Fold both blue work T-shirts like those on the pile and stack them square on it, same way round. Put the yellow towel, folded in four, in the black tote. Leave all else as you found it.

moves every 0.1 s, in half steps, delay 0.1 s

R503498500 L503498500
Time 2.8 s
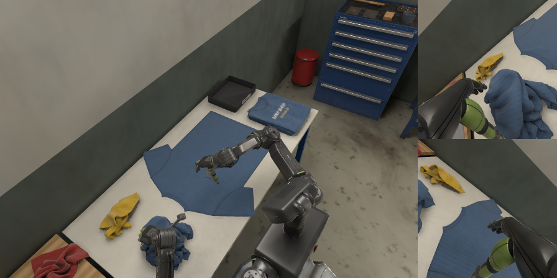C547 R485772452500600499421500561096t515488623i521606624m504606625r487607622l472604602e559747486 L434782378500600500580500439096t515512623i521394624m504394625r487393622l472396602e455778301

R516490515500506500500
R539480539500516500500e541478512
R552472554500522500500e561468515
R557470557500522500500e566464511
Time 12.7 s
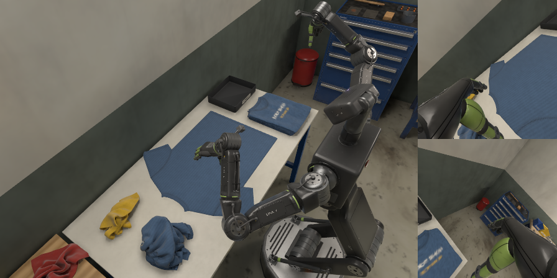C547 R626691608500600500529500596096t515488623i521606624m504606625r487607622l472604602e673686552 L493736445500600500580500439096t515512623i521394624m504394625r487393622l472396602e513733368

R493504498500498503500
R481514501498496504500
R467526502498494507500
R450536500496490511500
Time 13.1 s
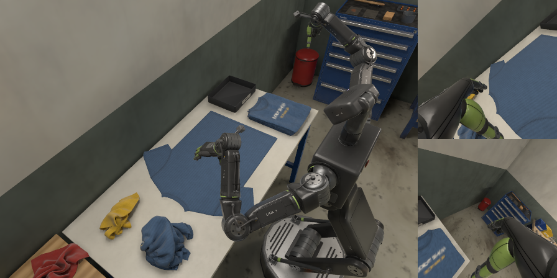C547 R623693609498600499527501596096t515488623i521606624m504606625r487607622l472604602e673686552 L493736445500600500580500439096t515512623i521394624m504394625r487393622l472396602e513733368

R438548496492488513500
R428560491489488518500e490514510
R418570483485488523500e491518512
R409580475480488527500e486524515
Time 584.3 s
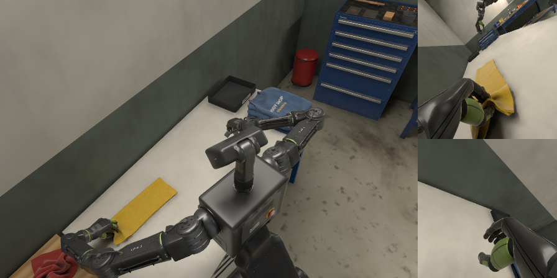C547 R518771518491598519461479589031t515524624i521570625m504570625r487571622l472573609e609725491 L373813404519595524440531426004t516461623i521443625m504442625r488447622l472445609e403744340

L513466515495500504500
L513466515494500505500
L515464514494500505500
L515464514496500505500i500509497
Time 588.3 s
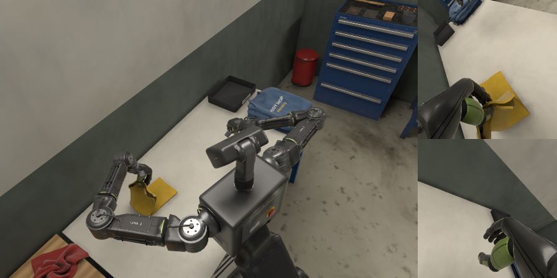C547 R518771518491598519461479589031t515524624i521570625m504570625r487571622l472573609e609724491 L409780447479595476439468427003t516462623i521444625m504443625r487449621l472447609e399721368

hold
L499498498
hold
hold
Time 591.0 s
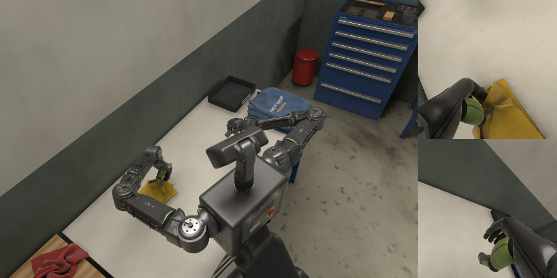C547 R518771519491598519461479589031t515524624i521570625m504570625r487571622l472573609e609725491 L425804464465584458445446436003t516462623i521444625m504444625r487449621l472447609e411729400

L515544514494500505500
L509526508
hold
L500498497
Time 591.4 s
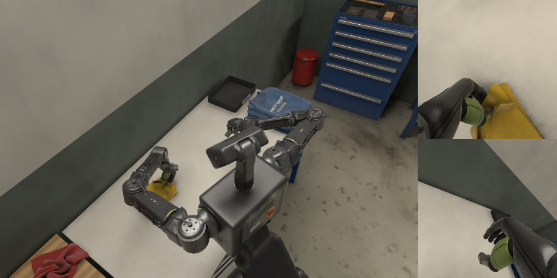C547 R518771519491598519461479589031t515524624i521570625m504570625r487571622l472573609e609725491 L428813467463581455447441439003t516462623i521444625m504444625r487449621l472447609e417734407

hold
hold
L502498496
L504498495
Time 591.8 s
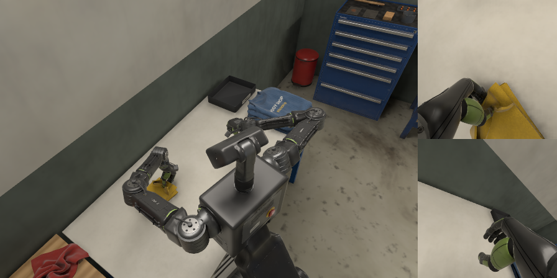C547 R518771518491598519461479589031t515524624i521570625m504570625r487571622l472573609e609725491 L428813467462581455447441438003t516462623i521444625m504444625r487449621l472447609e417734406

L505500494
L505498494
L501496492t500491497i500506498m500502498r500498501l500498500
L497494492t499501500i500498500m500496500r500491501l500494500
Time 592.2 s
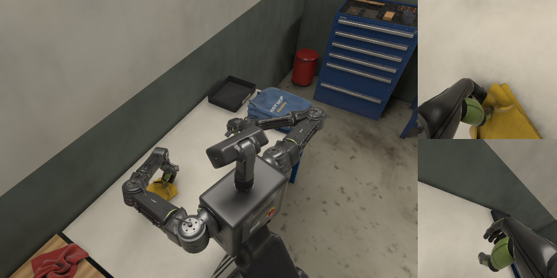C547 R518771519491598519461479589031t515524624i521570625m504570625r487571622l472573609e609725491 L429813467462581455447442438003t516462623i521444625m504444625r487449621l472447609e416734406

L495494494t499508501i500493500m500493500r500492500l500489500
L495494494t499509501i500492500m500493500r500492499l500492500
L499496496t499509501i500493500r500493500l500493500
L503496500t500503500i500497500l500496500
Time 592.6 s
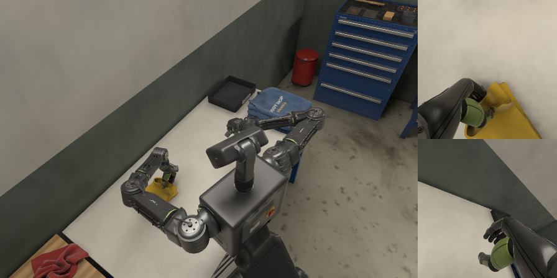C547 R518771518491598519461479589031t515524624i521570625m504570625r487571622l472573609e609725491 L428812466462581455447441438014t515467624i521439625m504438625r487441621l472438609e416734405

L505498504
L506498505t500499500i500501500
L516498515
L525498527t500495499m500501500r500504500l500504500
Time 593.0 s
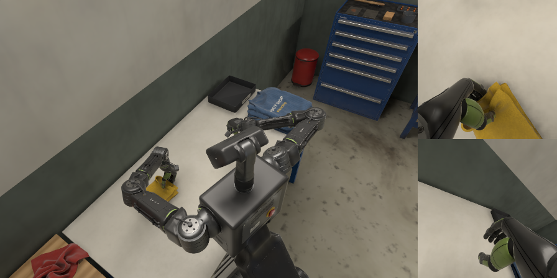C547 R518771519491598519461479589031t515524624i521570625m504570625r487571622l472573609e609725491 L429812467462581455447441438020t515470624i521436625m504436625r487436622l472434609e416734406

L529498533t501489497i500503499m500502499
L529498533t501485496i500506499m500504499
L528498531t501490497i500505499r500502500e537500533
L526496528t500496499i500502500m500501500
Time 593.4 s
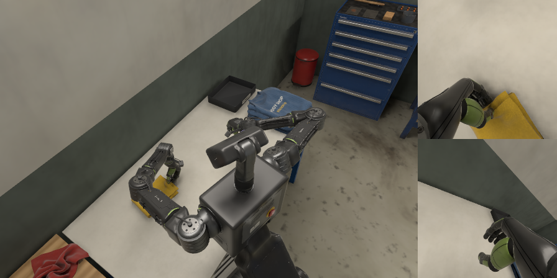C547 R518771519491598519461479589031t515524624i521570625m504570625r487571622l472573609e609725491 L435812474462581455447441439008t516461622i521439624m504438624r487440622l472438609e423735413

L515480517508500497500t500503501i500499500m500499500r500499500l500499500
L504468502511500492500t499511503i500494501m500496501r500495500l500495500
L496458495513500490500t499515503i500493501m500494501r500493500l501493500
L496458495513500490500t499515502i500492501m500494501r500492500l501493500
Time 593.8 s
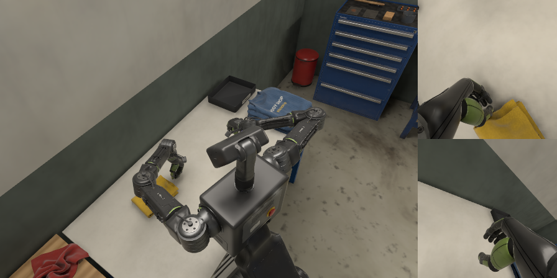C547 R518771519491598519461479589031t515524624i521570625m504570625r487571622l472573609e609725491 L438809478465584458446445436007t516460622i521440624m504438624r487439622l472437609e424734414

L496460495513500490500t500509501
L496460495512500489500t500506500i500496500m500496500r500496500l500496500
L498460497513500488500t500503500
L498462497513500490500
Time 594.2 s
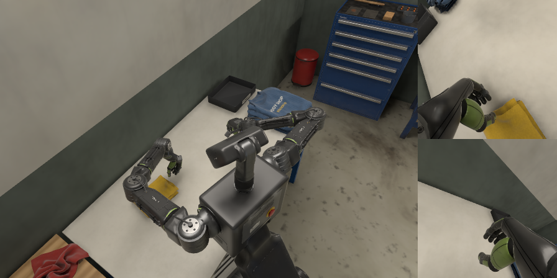C547 R518771518491598519461479589031t515524624i521570625m504570625r487571622l472573609e609725491 L438801478471590466442456432028t515474624i521432625m504432625r487431622l473430609e418730408

L498476494508500494500e487490485
Le497492500
L500498497
hold
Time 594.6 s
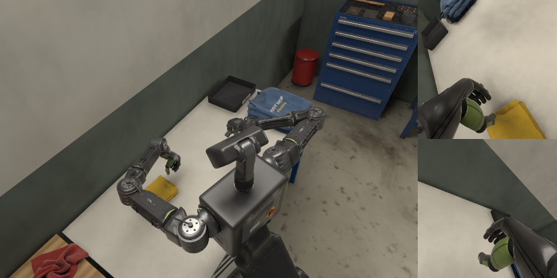C547 R518771518491598519461479589031t515524624i521570625m504570625r487571622l472573609e609725491 L438796478475593472440463429031t515476624i521430625m504430625r487430622l473428609e414728404

L496496495502500499500t500502500i500498500m500499500r500498500l500499500
L481494477508500491500
L462490456518500484500t500503500i500498500m500498500r500498500l500497500
L454488444523500481500l500498500
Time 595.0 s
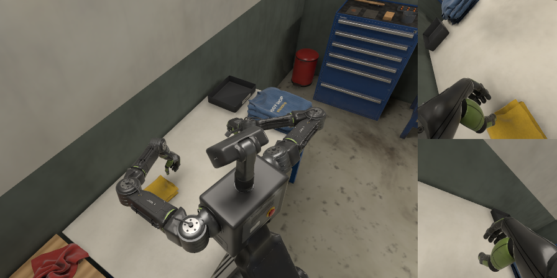C547 R519771519491598519461479590031t515524624i521570625m504570625r487571622l472573609e609725491 L436795477478594474439466428033t515477624i521429625m504429625r487428622l473427609e412729401

L454488444523500481500t500502500i500498500m500498500r500498500l500497500
L456488448520500480500
L455490449520500480500t500502500i500497500m500497500r500497500l500498500e473518410
L455490449523500481500e480518413
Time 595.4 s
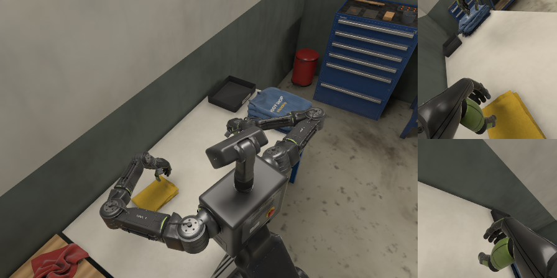C547 R518771518491598519461479589031t515524624i521570625m504570625r487571622l472573609e609725491 L427793466491599491436487424037t515479624i521427625m504427625r487426622l473424609e402733380

L454490447523500481500t500503500i500497500m500497500r500497500l500498500
L455490446522500479500l500498500
L455492446522502479500t500503500i500498500m500498500r500498500l500497500
L454504447523500481500
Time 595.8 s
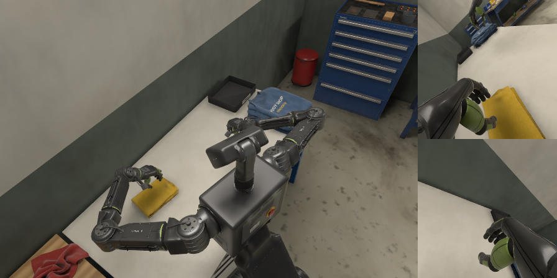C547 R518771518491598519461479589031t515524624i521570625m504570625r487571622l472573609e609724491 L418791456506600508435510424043t515482624i521424625m504424625r487423622l472422609e399738361

L455518449523500481500t501503500i500498500m500498500r500498500l500497500
L455524449523500478500
L455524449523500478500t500503500i500497500m500497500r500497500l500497500
L455524449525500479500e513528468
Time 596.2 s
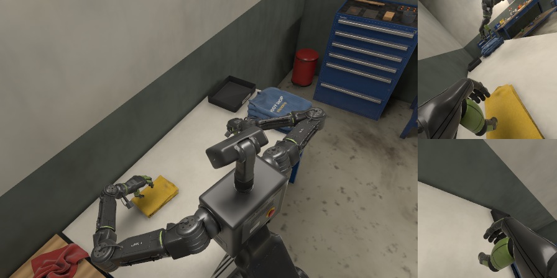C547 R518771518491598519461479589031t515524624i521570625m504570625r487571622l472573609e609725491 L409794446521594525439533428048t515484624i521422625m504422625r487422622l472419609e402745348

L455526449525502479500t500503500i500497500m500497500r500497500l500498500
L456524450525502479500
L460526455523500481500e521552502
L477534472517500485500e522556513
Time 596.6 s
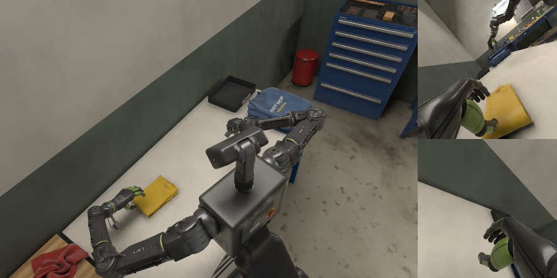C547 R518771518491598519461479589031t515524624i521570625m504570625r487571622l472573609e609724491 L400799436536584542445555437054t515487624i521419625m504419625r487419622l472416609e405752342

L497544492508500491500e521550525
L505546504506500495500e520544530
L506544505506500495500e519538533
L505526504e512524523
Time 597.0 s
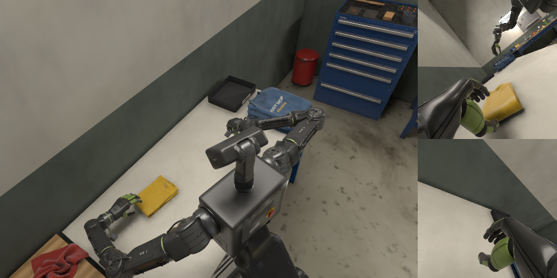C547 R518771518491598519461479589031t515524624i521570625m504570625r487571622l472573609e609725491 L397807433542576550451565442054t515488624i521419625m504419625r487418622l472416609e410763346

L503508500e503508508
hold
hold
hold
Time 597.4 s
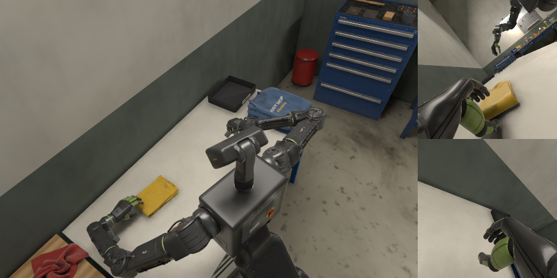C547 R518771518491598519461479589031t515524624i521570625m504570625r487571622l472573609e609725491 L397811433543574551452567444054t515488624i521419625m504419625r487418622l472416609e411766349

hold
L502496499
hold
hold
L500498500
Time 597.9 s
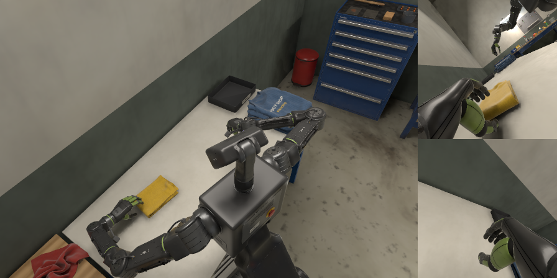C547 R518771518491598519461479589031t515524624i521570625m504570625r487571622l472573609e609725491 L397811433543575551451567443054t515488624i521419625m504419625r487418622l472416609e411765349

hold
hold
L510506507496502501500t500496500i500501500m501501500r500504500l500503500
L516514515494502502500t500491500i500504500m501502500r500506500l500506500
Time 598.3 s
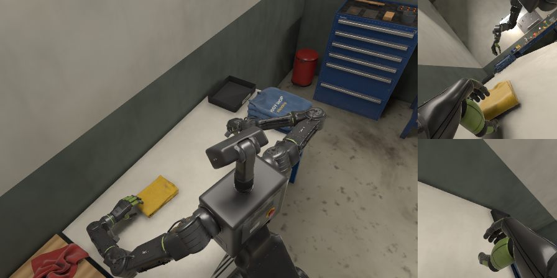C547 R518771518491598519461479589031t515524624i521570625m504570625r487571622l472573609e609725491 L397811434543575551451566443054t515488624i521419625m504419625r487418622l472416609e411766349

L517514517497500502500t500494500i500505500m500505500l500504500
L512508513t500491500i500510500m500511500r500506500l500508500
L509506508t500497500i500505500m500511500r500506500l500504500
L508504507t500492500i500509500m500509500r500506500l500509500
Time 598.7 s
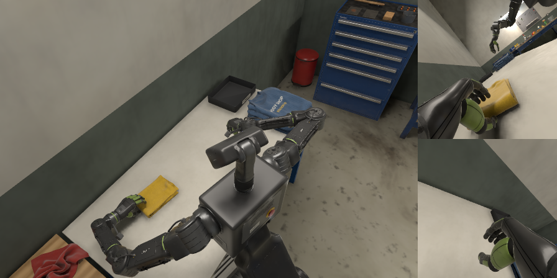C547 R518771518491598519461479589031t515524624i521570625m504570625r487571622l472573609e609725491 L400814437542576549450565442038t515479624i521426625m504426625r487425622l472424610e412767351

L506504505t500498500i500504500m500505500r500506500l500504500
L506504505t500493500i500509500m500505500r500506500l500505500
L504504505t500493500i500504500m500505500r500506500l500506500
L504504505t500493501i500506500m500505500r500506500
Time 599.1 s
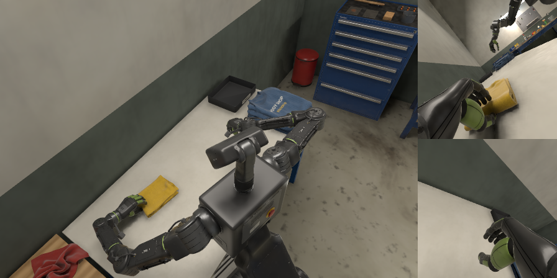C547 R518771518491598519461479589031t515524624i521570625m504570625r487571622l472573609e609725491 L401815439542576549450564442024t515473624i521434625m504434625r487433622l472430610e412768352

L505504504t500498501i500505500m500505500r500506500l500506500
L505502504t500497500m500505500r500505500l501505500
L504502502t500499500i500501500m500501500r500506500l501506500
Lt500493498i500504499m500502499l500505500
